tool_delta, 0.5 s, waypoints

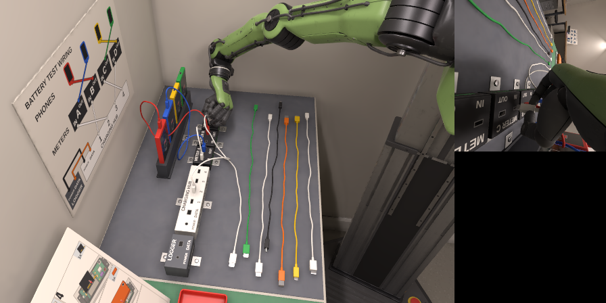R -60 774 851, -59 70 -41, 58 2 -81, 1, tips 18 34 106, 18 57 108, 6 43 66, -10 40 58. Base. Camera 824, 0 73 69, 100 0 0

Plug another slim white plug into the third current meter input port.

R499501500498505481506t500496500i499505499m500500504r500500504 B500500500
